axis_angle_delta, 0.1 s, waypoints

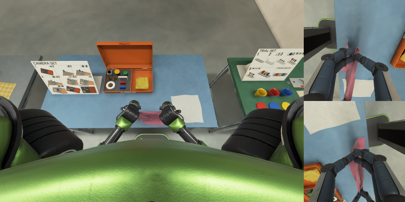R 297 -92 163, 0 0 -100, -99 12 0, 0, tips 0 -7 143, 12 6 145, -12 5 145. L 312 111 145, 0 0 -100, 100 0 0, 0, tips 0 6 142, 12 -7 144, -12 -7 145. Base. Head 0 69. Camera 87 0 953, 36 0 -93, 0 -100 0

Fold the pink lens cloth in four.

right position: 2.7 -0.2 -2.2; rotation: -0.04 1.00 -0.03 0.6; gripper: 0.0; thumb: 0.0 0.6 -0.2; index: 0.0 -0.5 -0.2; middle: 0.0 -0.5 -0.3
left position: 2.5 -0.2 -2.1; rotation: 0.11 0.99 0.07 0.6; thumb: 0.0 -0.4 -0.2; index: 0.0 0.4 -0.2; middle: 0.0 0.4 -0.1
base: 0.0 -0.1 0.0
head: 0.0 -0.1
